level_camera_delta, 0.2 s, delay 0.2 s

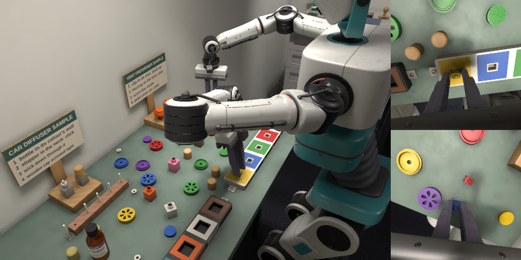R 40 701 1205, 0 100 1, -97 0 26, 16. L 109 691 751, 16 98 -10, 53 0 85, 27. Base. Camera 1538, -3 58 82, 100 5 0

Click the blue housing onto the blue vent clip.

R516475445499476500494 L451463512502492504537 B500500500
